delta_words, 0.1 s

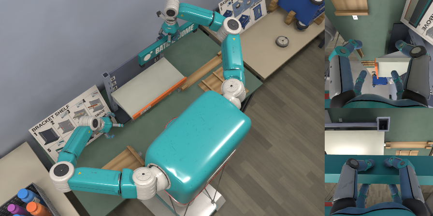R 47 1310 1071, -2 100 -3, 100 2 -8, 30, tips 0 -21 121, 22 0 122, 0 22 122, -22 0 122. L -241 1507 664, 38 87 33, -93 35 14, 89, tips 0 51 123, 51 0 123, 0 -51 123, -51 0 123. Base. Camera 1788, 1 89 45, 100 -1 0

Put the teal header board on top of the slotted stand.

R left 47 up 10 near 24 tipaway 0 close 15t500528481i460500467m500459466r541500466 L right 0 close 1t500500500i500500500m500500500r500500500 B500500500
